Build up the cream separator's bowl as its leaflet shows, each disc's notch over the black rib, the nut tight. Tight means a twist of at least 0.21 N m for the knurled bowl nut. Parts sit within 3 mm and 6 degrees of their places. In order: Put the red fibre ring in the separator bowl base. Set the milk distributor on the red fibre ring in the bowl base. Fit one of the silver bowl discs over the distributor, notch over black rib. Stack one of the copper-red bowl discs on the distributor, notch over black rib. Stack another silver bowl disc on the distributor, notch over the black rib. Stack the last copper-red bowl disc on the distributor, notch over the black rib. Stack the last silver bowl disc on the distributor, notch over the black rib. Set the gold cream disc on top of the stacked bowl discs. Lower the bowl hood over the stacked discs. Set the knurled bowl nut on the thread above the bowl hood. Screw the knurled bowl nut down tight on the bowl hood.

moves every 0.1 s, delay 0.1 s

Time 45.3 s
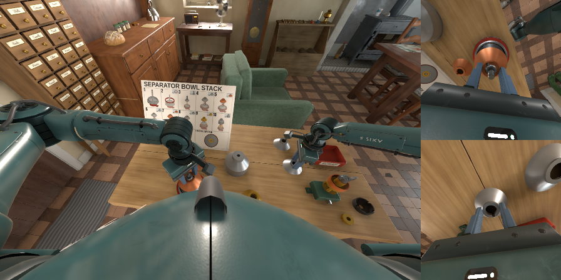C550 R590635332500600500531500595037e623543276 L480612305501600500427500432037e404552305 E500550

L500519500
L500515500
L500510500
hold
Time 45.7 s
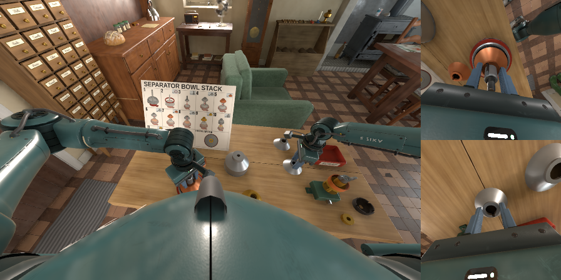C550 R590635332500600500531500595037e623543276 L480620305501600500427500432037e405556304 E500550

L500501500
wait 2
L500501500501500500519
hold
L500500500500500500500
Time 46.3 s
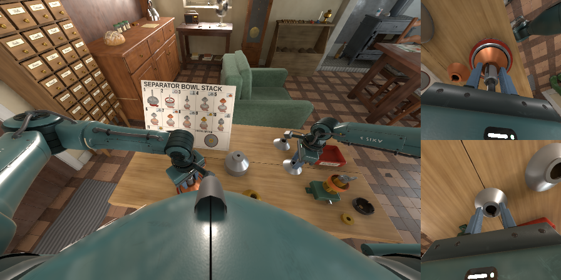C550 R590635332500600500531500595037e623543276 L480621305501600500427501432040e405556304 E500550

hold
hold
L500500500
R500496500 L500497500
R499489500 L500490500e500492502
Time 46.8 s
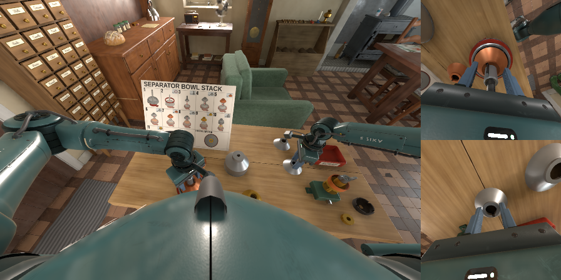C550 R590635332500600500531500595037e623543276 L480621305501600500427501432056e405556304 E500550

R493478498 L500478500e499487503
R481467495 L499466501e499480504
R465464489500499500500 L493460505
R451470485e496490509 L483459513
